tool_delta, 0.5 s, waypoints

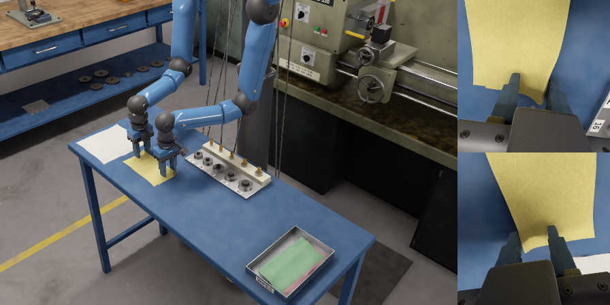R -323 1121 1505, 0 100 0, -73 0 -68, 38. L -205 1120 1388, 0 100 0, 73 0 68, 38. Base. Camera 1141, 2 59 80, 100 -3 0

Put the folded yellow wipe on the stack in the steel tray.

R500495502500500500476 L500503502500500500476 B500500500
